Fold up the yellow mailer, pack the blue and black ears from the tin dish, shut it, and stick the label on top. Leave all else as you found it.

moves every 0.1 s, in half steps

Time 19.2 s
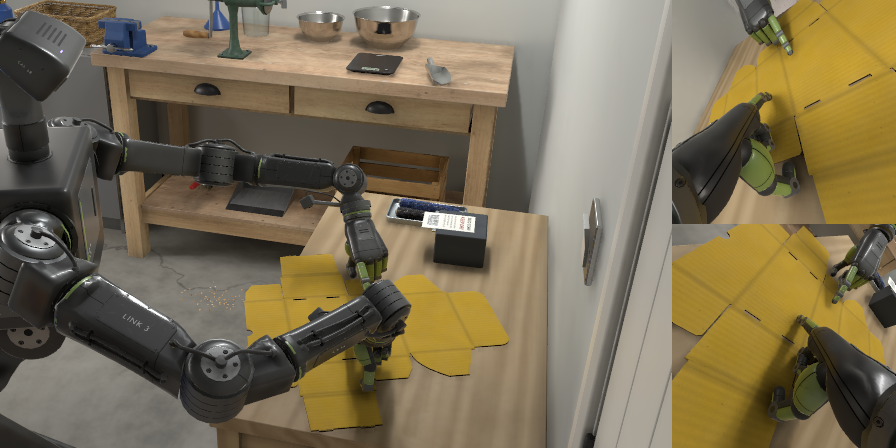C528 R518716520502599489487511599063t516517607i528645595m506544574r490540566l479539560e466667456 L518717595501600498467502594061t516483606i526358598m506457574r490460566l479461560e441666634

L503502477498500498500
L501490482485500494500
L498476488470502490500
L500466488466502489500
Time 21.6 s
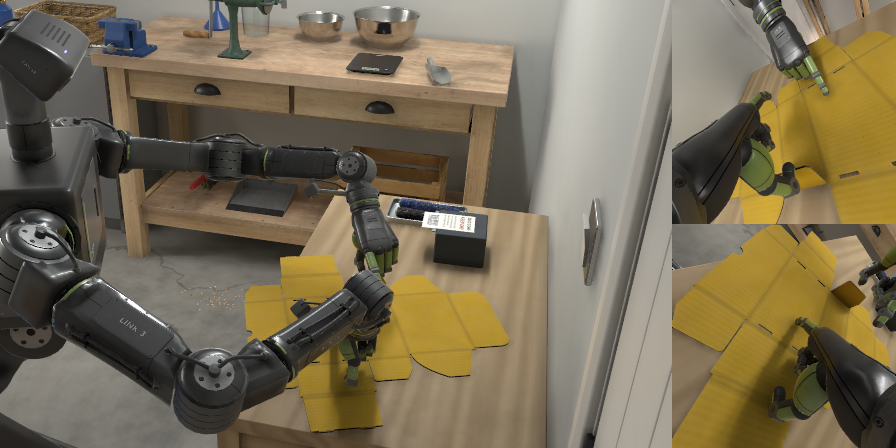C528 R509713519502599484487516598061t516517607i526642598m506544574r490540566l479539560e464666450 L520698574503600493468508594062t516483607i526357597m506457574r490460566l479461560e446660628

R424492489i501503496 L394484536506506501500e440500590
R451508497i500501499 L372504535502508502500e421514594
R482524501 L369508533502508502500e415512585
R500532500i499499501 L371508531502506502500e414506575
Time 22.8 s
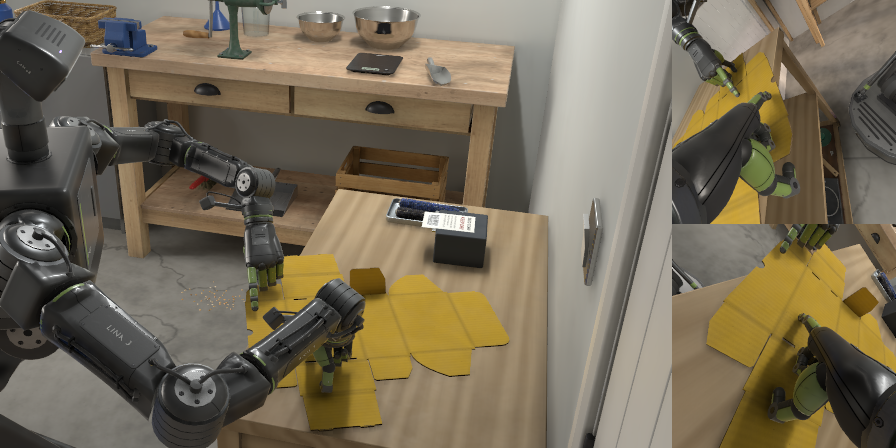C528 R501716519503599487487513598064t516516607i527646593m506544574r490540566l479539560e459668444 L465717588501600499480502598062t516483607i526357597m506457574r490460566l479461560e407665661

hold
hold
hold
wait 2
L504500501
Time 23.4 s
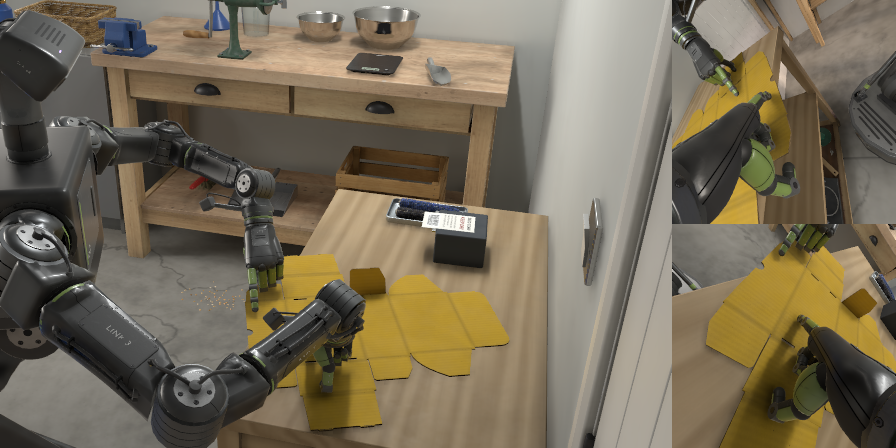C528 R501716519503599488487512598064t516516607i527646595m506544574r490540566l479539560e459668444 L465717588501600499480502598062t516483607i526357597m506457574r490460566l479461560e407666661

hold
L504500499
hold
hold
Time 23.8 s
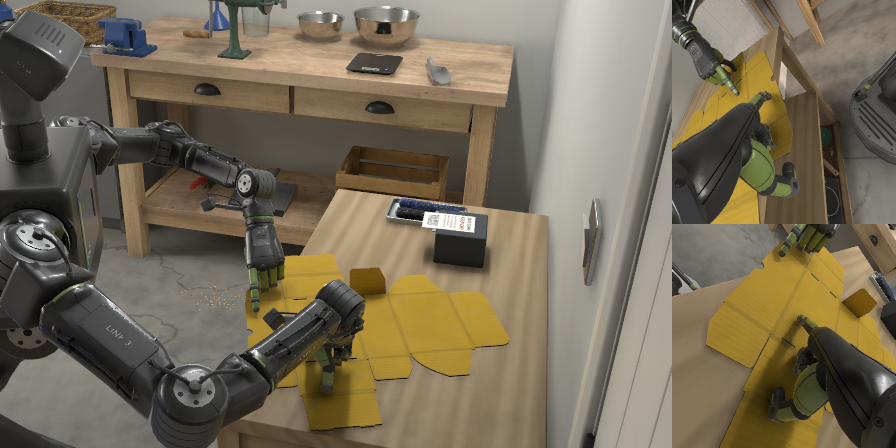C528 R501716519503599488487512598064t516516607i527646595m506544574r490540566l479539560e459668444 L466717588501600499480502598062t516483607i526357597m506457574r490460566l479461560e407666661

L502504500492502499500
L504508499483502496500
L504510499479500497500
L503506495479500497500
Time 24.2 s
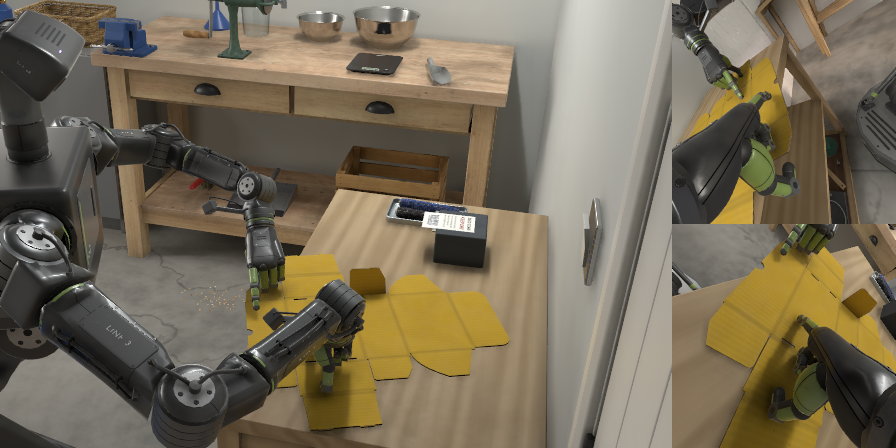C528 R501716519503599488487512598064t516516607i527646595m506544574r490540566l479539560e459668444 L466719587503599487481513597062t516483607i526357597m506457574r490460566l479461560e404667661

L505502479481500497500
L507496465485500496500e507510493
L506486471492500499500e510500497
L503476490496500501500
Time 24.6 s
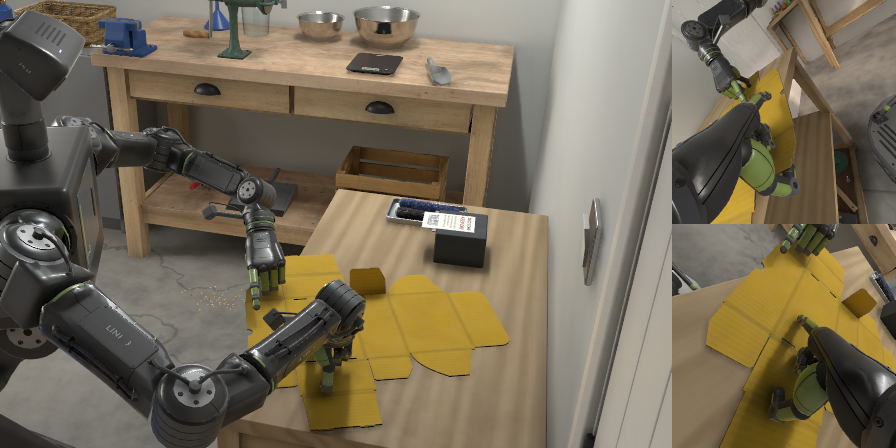C528 R501716519503599488487512598064t516516607i527646595m506544574r490540566l479539560e459668444 L467717582504598478481522596062t516483607i526357597m506457574r490460566l479461560e405669660

L502474502
L502474502
L502474498494500499500
L501474496490500497500
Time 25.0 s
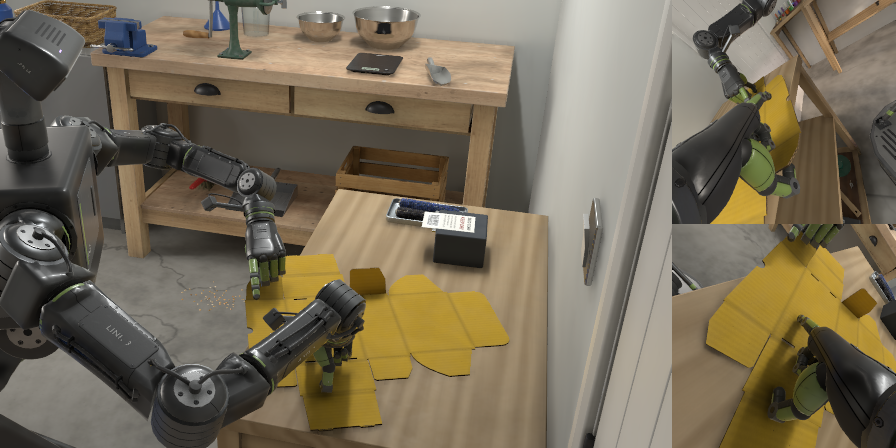C528 R501716519503599488487512598064t516516607i527646595m506544574r490540566l479539560e459668444 L467712581505597475482525595062t516483607i526357597m506457574r490460566l479461560e404668661

L503476492496500499500
L504474485506500501500
L505474477515500504500
L506474471521500505500
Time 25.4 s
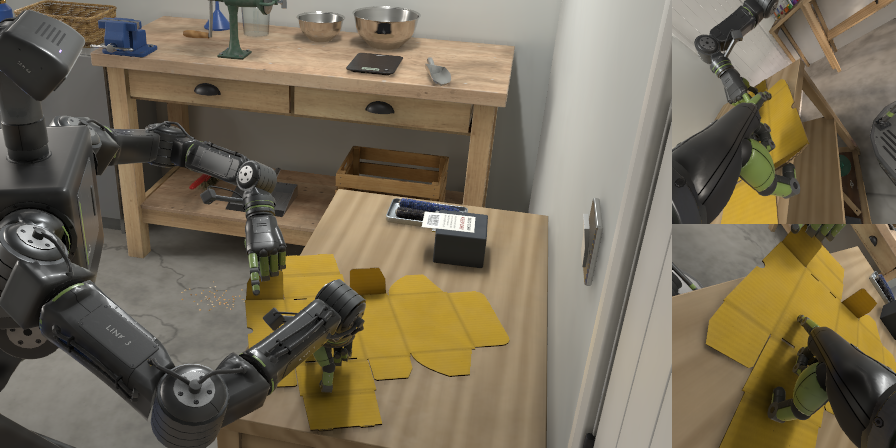C528 R501716519503599488487512598064t516516607i527645595m506544574r490540566l479539560e459668444 L468706578504598481481520596062t516483607i526357597m506457574r490460566l479461560e407666660

L510474458523500505500
L511476448521500505500
L512490442512500502500
L511508440500500500500
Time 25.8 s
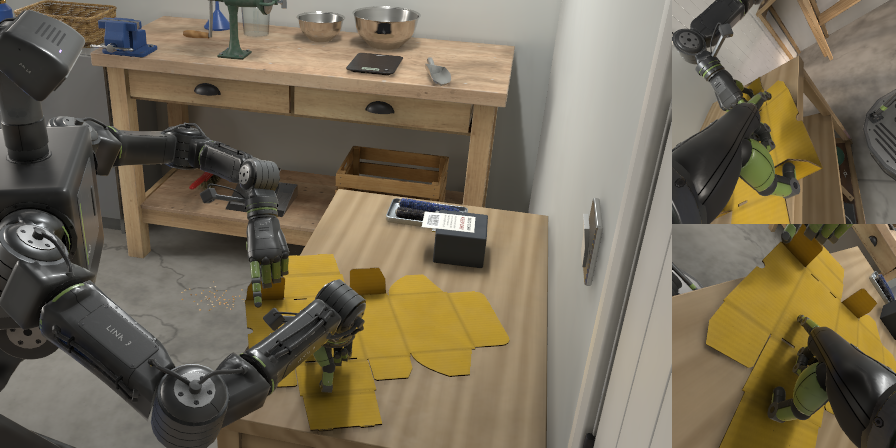C528 R501716519503599488487512598064t516516607i527646595m506544574r490540566l479539560e459668444 L470703567502600492481508598062t516484607i526357597m506457574r490460566l479461560e420665654

L511526450490500497500e521520477
L508536460485500496500
L506540475485500496500
L504538483488500498500
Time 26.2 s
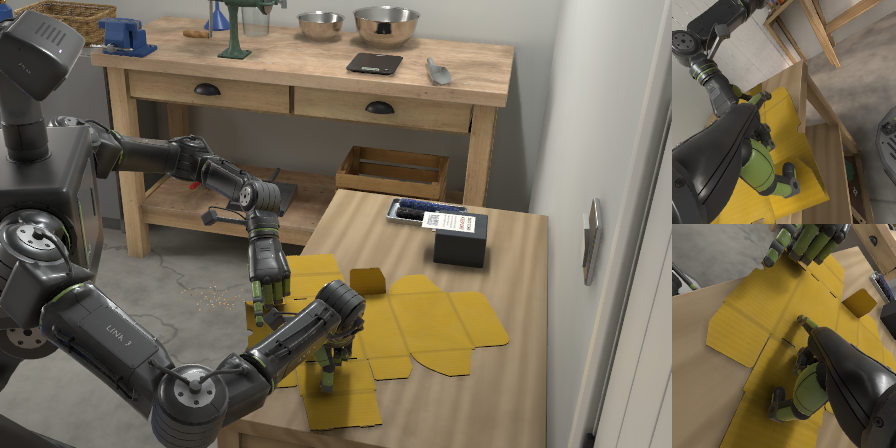C528 R501716519503599488487512598064t516516607i527646595m506544574r490540566l479539560e459668444 L471711559504598483482517597062t516483607i526357597m506457574r490460566l479461560e422670650

L503524492
L502504500
L499474510506500501500
L499448520512500502500
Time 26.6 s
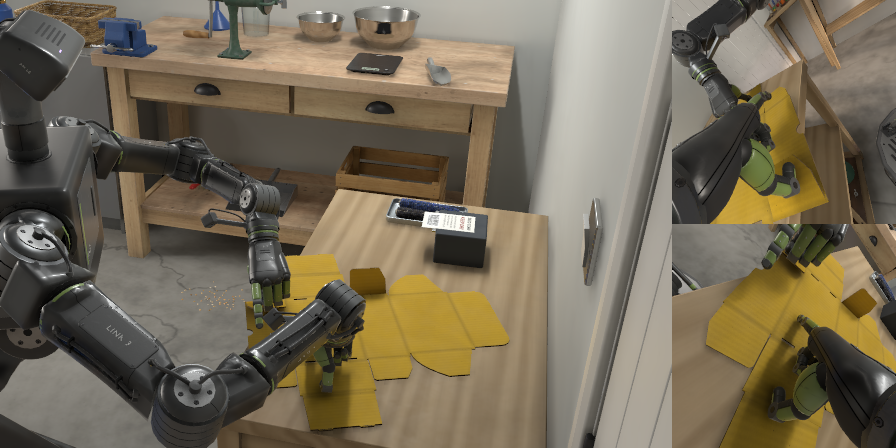C528 R501716519503599488487512598064t516516607i527646595m506544574r490540566l479539560e459668444 L471709559503599484482516597062t516483607i526357597m506457574r490460566l479461560e422671650

L497428533515500504500
L497426547515500504500
L516456579512498502500
L538494606
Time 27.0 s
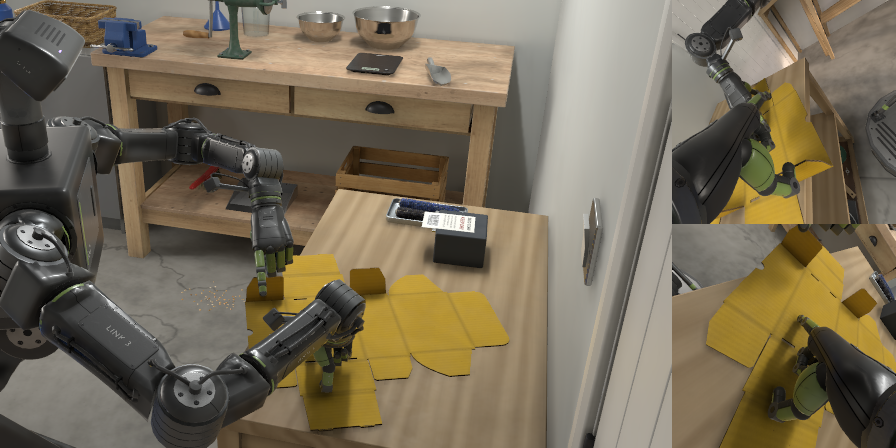C528 R501716519503599488487512598063t516516607i527646595m506544574r490540566l479539560e459668444 L473697573502600494481506598062t516483607i526357597m506457574r490460566l479461560e422662654

L550512620502498502500
L552514622502498502500
L552514620504498501500e482486515
L550514620504496501500
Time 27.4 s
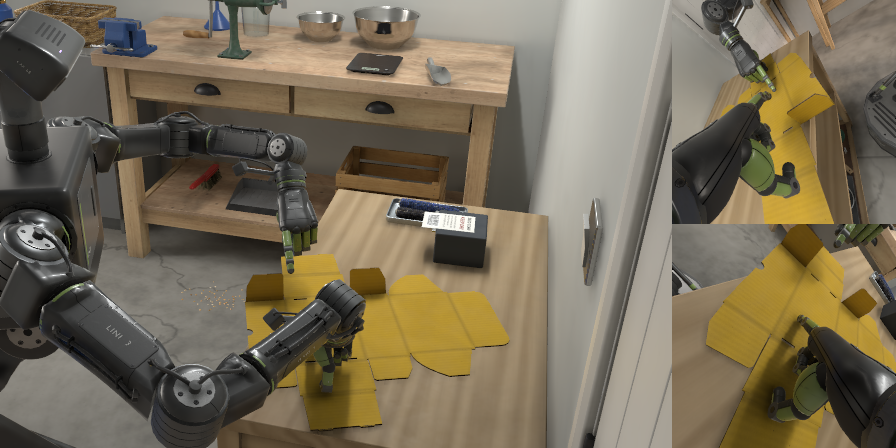C528 R501716519503599488487512598064t516516607i527646595m506544574r490540566l479539560e459668444 L484700598501600496479505598062t516483607i526357597m506457574r490460566l479461560e416660658

L550512620
L549520614502498502500
L536554584504498501500
L523586549
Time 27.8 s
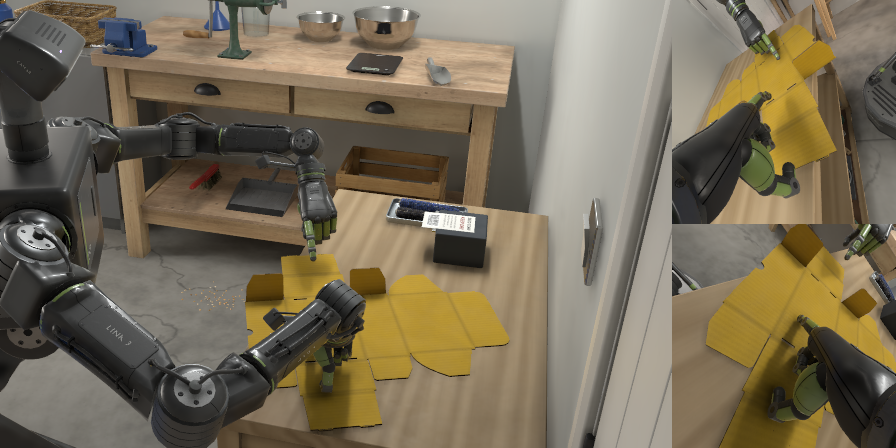C528 R501716519503599488487512598064t516516607i527646595m506544574r490540566l479539560e459668444 L492709619500600497477503597062t516483607i526357597m506457574r490460566l479461560e417660658

L509578521504498499500
L505544505
L502516500
hold
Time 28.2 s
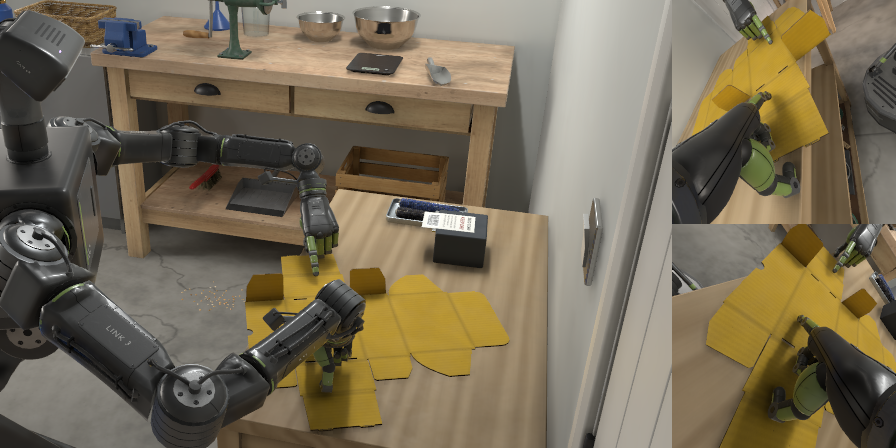C528 R501716519503599488487512598064t516516607i527646595m506544574r490540566l479539560e459668444 L493716621501600498476502597061t516483606i526357597m506457574r490460566l479461560e418664656

hold
L503506490
L505506479
L506506473
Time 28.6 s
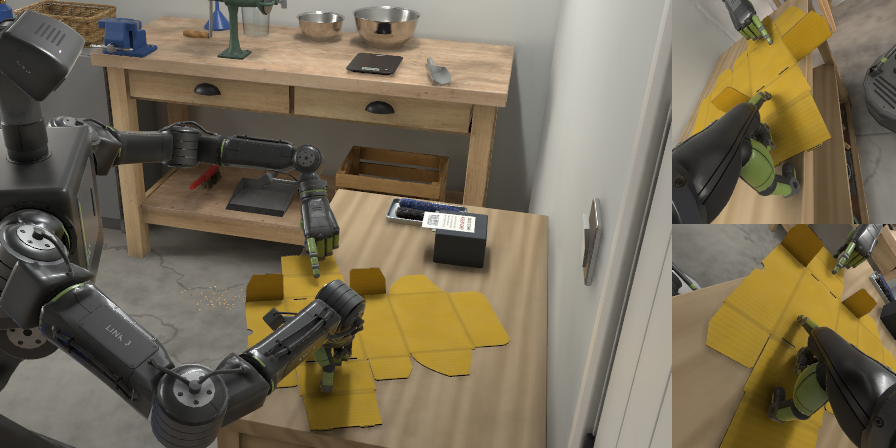C528 R501716519503599488487512598064t516516607i527646595m506544574r490540566l479539560e459668444 L494716619501600499476502597061t516483606i526357597m506457574r490460566l479461560e418665656

L504502475496500501500e506498497
L502488484484500498500
L499472492469500494500
L499460494460500490500
